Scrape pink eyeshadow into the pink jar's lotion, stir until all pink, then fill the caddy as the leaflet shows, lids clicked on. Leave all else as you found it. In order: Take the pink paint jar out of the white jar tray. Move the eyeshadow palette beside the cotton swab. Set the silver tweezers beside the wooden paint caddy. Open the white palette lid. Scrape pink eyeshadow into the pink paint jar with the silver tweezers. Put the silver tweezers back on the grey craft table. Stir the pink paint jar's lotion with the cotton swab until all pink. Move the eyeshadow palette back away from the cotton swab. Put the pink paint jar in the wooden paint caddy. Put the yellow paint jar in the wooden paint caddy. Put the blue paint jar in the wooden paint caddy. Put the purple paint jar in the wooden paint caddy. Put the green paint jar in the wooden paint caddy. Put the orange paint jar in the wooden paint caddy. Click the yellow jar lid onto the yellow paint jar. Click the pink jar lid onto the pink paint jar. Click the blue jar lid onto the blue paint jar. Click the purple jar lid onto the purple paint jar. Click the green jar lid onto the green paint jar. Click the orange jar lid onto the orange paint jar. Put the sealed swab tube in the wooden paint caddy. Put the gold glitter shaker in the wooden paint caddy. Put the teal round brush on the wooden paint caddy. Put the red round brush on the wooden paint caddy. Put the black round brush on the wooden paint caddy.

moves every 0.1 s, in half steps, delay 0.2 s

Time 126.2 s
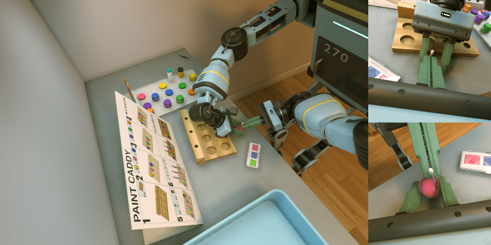C554 R546664362576565506508500400035e539604423 L543653360410544493492500600001e593588299

L463500498
L482500473
L514500466
L532500493
L526498525
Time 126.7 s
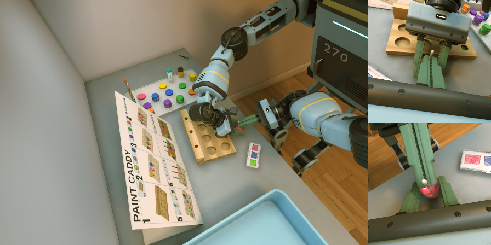C554 R545664362576564506508500400035e539604423 L540653361410544493492500600001e592588300

L496500531
L467500519
L473500487
L495500464e510484475
L522500478e507492483
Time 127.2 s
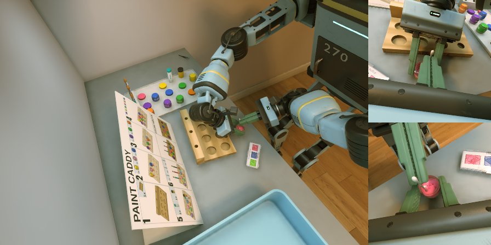C554 R545664362576564506508500400035e539604423 L540653365410544493492500600001e591589302

L537500506e499506503
L513502527
L480500532
L469500505
L478500473
